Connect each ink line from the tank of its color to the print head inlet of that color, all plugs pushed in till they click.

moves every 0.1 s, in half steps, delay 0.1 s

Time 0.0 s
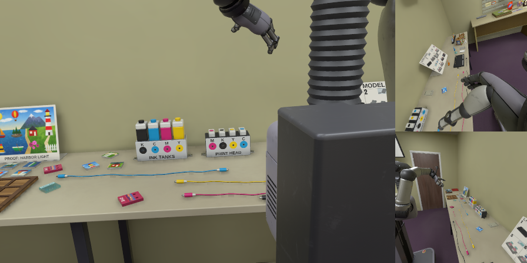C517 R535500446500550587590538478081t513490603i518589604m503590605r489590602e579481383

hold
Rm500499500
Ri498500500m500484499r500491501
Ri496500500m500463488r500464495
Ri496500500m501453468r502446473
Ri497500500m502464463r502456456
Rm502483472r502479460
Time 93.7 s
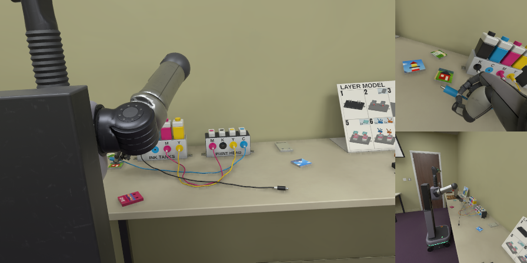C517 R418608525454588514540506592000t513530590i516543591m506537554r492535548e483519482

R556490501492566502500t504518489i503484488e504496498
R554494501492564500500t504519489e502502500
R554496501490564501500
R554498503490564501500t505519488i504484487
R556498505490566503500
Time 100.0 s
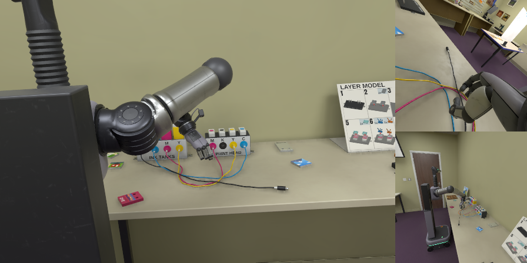C517 R506603507526594521542509410009t515524590i515554592m506537562r492534556e512524465

R624502427493564486500
R626502427491562486500
R628504425491560486500
R628508425493554488500e531522452
R624512427495550488500e526520459
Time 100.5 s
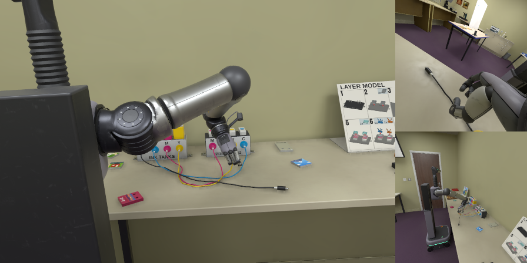C517 R533604492540592501498502400009t515524590i515554592m506537562r492534556e522529453

R605524440496538492500
R578534456496526494500
R545536476498514496500
R521530489
hold
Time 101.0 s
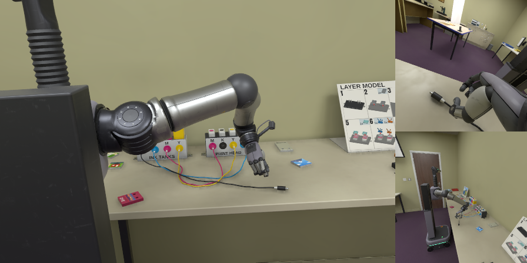C517 R552610481543590488475500403009t515524590i515554592m506537562r492534556e526533448

R500506500
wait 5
R496498500
hold
hold
hold
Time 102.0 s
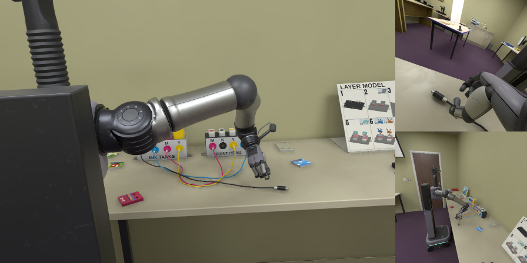C517 R552611481543589489474500403009t515524590i515554592m506537562r492534556e526534449

R506508496
R516518493
R524530493500498500500
R524536493
R518538495
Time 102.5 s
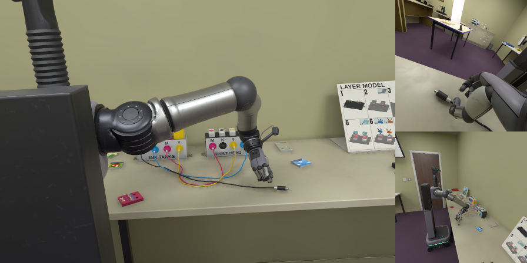C517 R555615480543589489475500403009t515524590i515554592m506537562r492534556e526535449

R510538495
R504530498
R500524498
R500514498
R498508500
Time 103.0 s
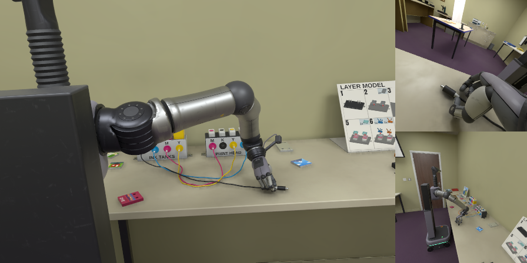C517 R557622480543589489475500403009t515524590i515554592m506537562r492534556e525539453

hold
R498500500
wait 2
Rt500505500i500495500
hold
Rt500504500i501495500
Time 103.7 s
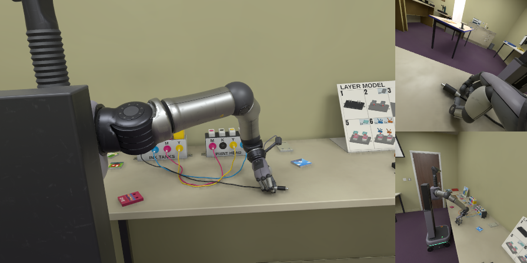C517 R557623480543589489475500403008t515525590i515553592m506537562r492534556e524539453

Ri501495500
Rt500501500i501495500
Rt500497500i501495500
Rt500498500
Rt501506497i501494496m500500499r500500499
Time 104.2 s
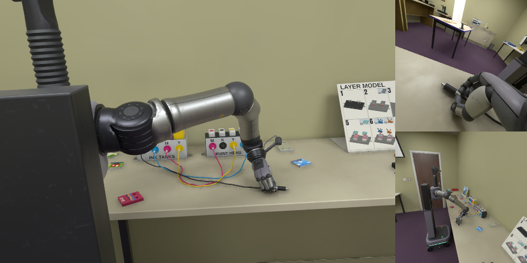C517 R557623480543589489475500403000t515528591i516546592m506537562r492534556e524539453

Rt501515492i502489491m500500497r500500497
Rt502521488i503484487
R498494500t502518490i503485489m500500497
R496486500m500500497r500500498
R492468500r500500498
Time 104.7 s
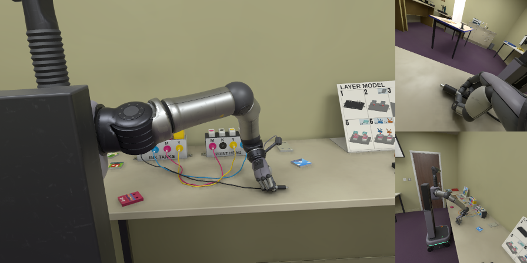C517 R557623480543589489475500403000t514531589i516543590m506537559r492534553e524539453

R484448505500498500500t503517490i504484489m500500497r500500498
R469434516500486502500r500500498
R454428537502464504500
R445438553502446506500t503518489i504484488m500500498r500500498
R443454563502436506500
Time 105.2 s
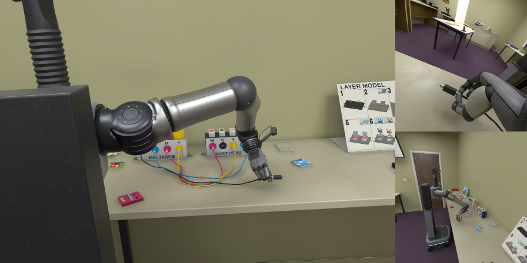C517 R553613482543590493483500402000t514531590i516543591m506537555r492534550e526534449

R445472565502434508500
R449484565504434508500m500501499r500501498
R453490563504434508500
R457492560504434508500
R457494560504434508500
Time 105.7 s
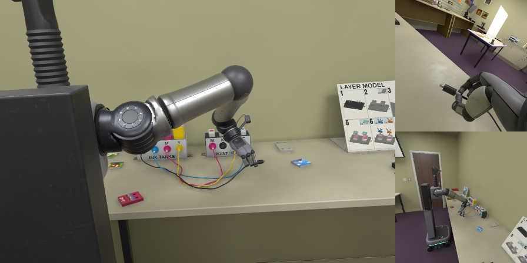C517 R542607497537592514530503405000t514531590i516543591m506538553r492535547e523528450

R459496560502434508500
R459496560504434508500
R459494560504434508500
R459494562504434508500
R457496562504434508500
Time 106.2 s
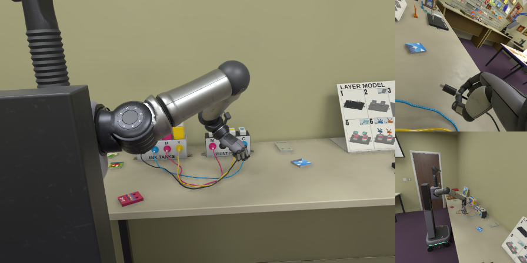C517 R533606510520593531571508430000t514531590i516543591m506538553r492535547e522525452

R458500566504432508500
R456502571502432508500
R460512580502434508500
R467526592504436508500
R477534595504448508500
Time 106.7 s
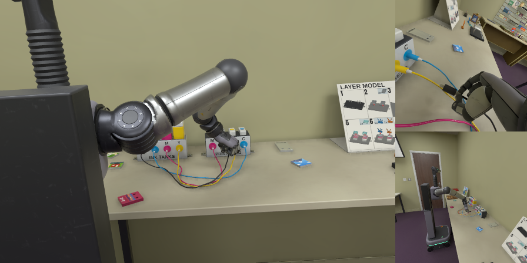C517 R523607525497593537595514472000t514531590i516543591m506538553r492535547e520524454

R487530593502466504500
R494518576502486502500
R495508554
R496502532
hold
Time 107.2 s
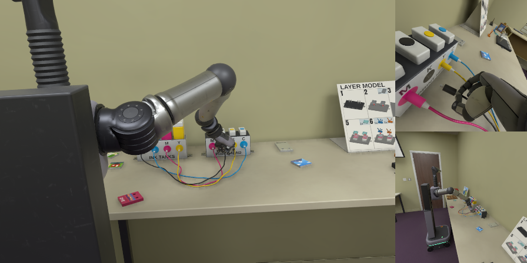C517 R520612543486592536598517495000t514531590i516543591m506538553r492535547e514528465

R500498504
hold
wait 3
R498498502502504500500
R498498506506510498500
R498500508506512498500
